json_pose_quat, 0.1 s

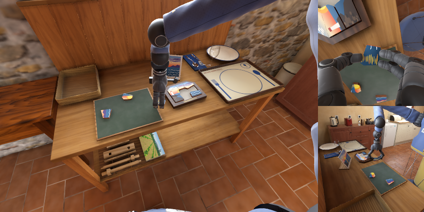R 671 -40 63, -1 0 -100, -99 14 1, 39, tips 0 -32 159, 15 29 160, -15 30 160. Camera 135 -8 626, 66 -3 -75, -5 -100 0
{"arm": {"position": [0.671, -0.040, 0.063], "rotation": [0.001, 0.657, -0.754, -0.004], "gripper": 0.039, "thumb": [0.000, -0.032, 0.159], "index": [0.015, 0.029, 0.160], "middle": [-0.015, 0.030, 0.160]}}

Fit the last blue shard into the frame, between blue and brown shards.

{"arm": {"position": [0.696, -0.094, 0.062], "rotation": [-0.002, 0.715, -0.699, -0.001], "gripper": 0.024, "thumb": [0.000, -0.025, 0.156], "index": [0.015, 0.024, 0.158], "middle": [-0.015, 0.024, 0.158]}}
